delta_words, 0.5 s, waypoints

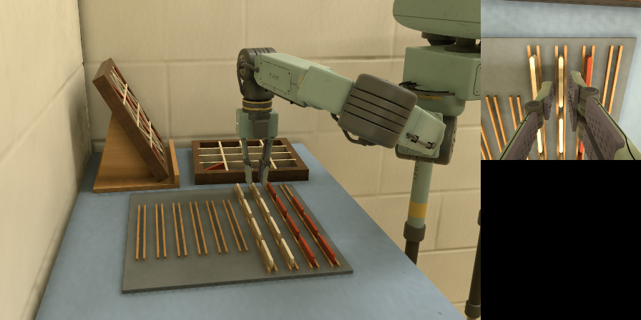R 36 403 1082, 0 100 0, 99 0 16, 18. Base. Camera 1281, 0 32 95, 100 0 0

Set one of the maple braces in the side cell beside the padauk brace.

R down 16 near 1 tipaway 0
